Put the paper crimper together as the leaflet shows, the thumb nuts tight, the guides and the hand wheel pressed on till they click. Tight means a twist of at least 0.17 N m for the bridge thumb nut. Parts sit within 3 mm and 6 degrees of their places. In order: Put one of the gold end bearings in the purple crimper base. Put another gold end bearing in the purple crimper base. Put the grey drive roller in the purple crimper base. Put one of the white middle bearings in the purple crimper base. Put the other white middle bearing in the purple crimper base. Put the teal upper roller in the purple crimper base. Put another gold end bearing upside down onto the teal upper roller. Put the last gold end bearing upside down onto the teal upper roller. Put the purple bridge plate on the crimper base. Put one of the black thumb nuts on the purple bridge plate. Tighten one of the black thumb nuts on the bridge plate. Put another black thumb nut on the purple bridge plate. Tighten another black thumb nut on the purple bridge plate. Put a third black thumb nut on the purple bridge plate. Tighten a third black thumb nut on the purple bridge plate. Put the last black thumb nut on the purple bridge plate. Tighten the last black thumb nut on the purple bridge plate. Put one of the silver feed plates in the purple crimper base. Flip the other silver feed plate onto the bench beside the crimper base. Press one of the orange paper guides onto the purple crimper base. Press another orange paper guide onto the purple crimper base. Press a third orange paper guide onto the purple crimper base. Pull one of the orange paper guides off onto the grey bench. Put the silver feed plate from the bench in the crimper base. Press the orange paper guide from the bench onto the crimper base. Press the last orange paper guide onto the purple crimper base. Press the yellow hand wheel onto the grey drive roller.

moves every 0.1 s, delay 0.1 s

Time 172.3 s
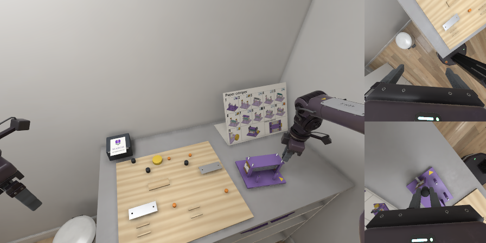C540 R613652371500600500460500408021e606552302 L403599302500600500589500455110e384513231

hold
R499499498
hold
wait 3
R499498498
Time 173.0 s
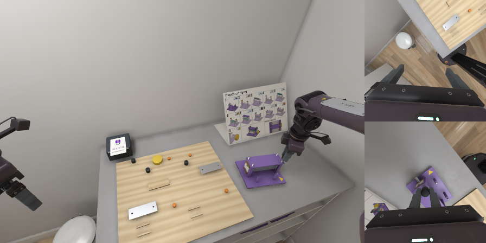C540 R613652371500600500460500408021e606552302 L403599302500600500589499455110e384513231

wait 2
R499502499
R499505499
R499505499
R499504499
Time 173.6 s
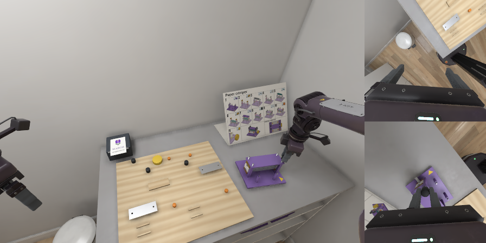C540 R613653371500600499460500408021e606553303 L403599302500600500589499455110e384513231

hold
R499500498
R499501498
R499502498
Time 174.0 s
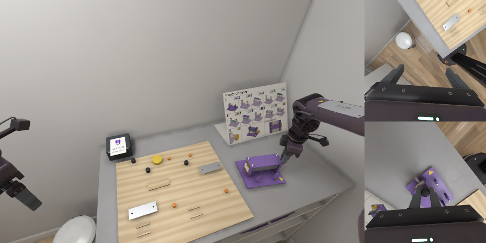C540 R613655371500600500460500408021e605553303 L403599302500600500589499455110e384513231

hold
hold
hold
R499501498
R499504498
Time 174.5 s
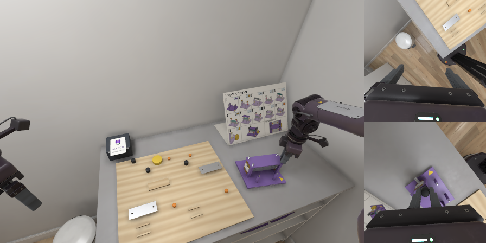C540 R613656371500600500460500408021e605553303 L403599302500600500589499455110e384513231

R499504498
R499503498
R499501498
R499501498500504500500
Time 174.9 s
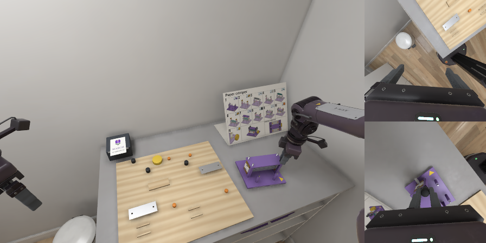C540 R613657371500600500460500408021e605554304 L403599302500600500589499455110e384513231

R499501498500525500500
R499501498500547500500
R499501498500556500500
R499501498500559500500
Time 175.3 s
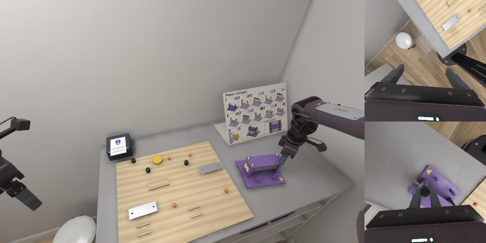C540 R613657371500600500430500428021e605556304 L403599302500600500589500455110e384513231

R499501498500559500500
R499501498500559500500
R499501498500559500500
R499501498500559500500
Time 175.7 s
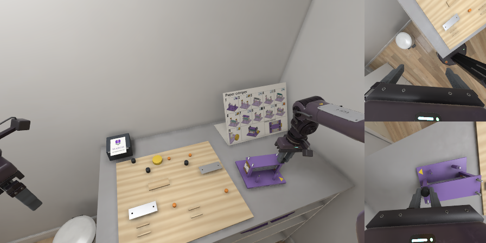C540 R613658371500600500400500509021e606558303 L403599302500600500589499455110e384513231

R499501498500559500500
R499501498500559500500
R499501498500559500500
R498501498500559500500
